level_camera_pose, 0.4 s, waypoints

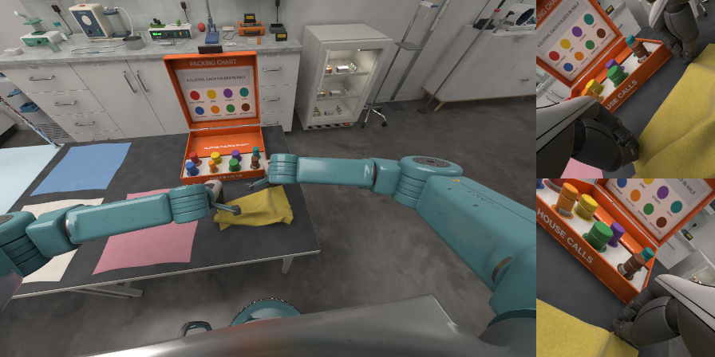R 7 511 375, 0 100 0, -14 0 99, 0, tips 15 46 123, 22 49 125, 5 45 124. L -154 502 285, 0 100 0, 14 0 -99, 0, tips 15 -41 124, 21 -51 126, 4 -50 124. Base. Head -8 52. Camera 525, 0 79 62, 100 0 0
R502628344500600500486500599000t500500500i500500500m500500500 L462626321500600500514500401000t500500500i500500500m500500500 B500500500 E500500

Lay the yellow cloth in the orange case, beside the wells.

Rt505526487i497478489m500492495 L462627321t504471485i497524489m501510495
